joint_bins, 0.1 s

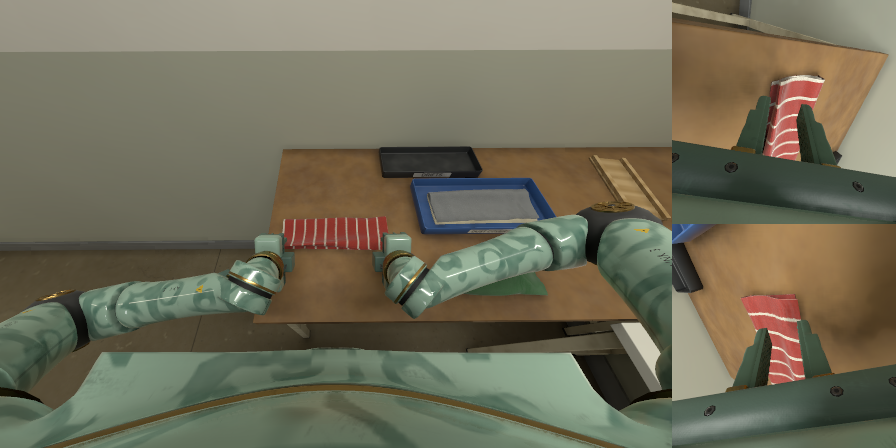R joints 68 35 -111 133 45 -117 55, 382 -122 49, 68 -1 -74, -74 -3 -68, 28. L joints 35 39 -76 134 32 -115 27, 380 132 48, 67 0 -74, 74 0 67, 29. Torso joints 324. Base. Head 0 58. Camera 140 0 546, 53 0 -85, 0 -100 0

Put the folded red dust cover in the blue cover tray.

135 129 135 130 143 131 122 82 132 125 138 129 148 119 126 82 128 128 128 128 128 128
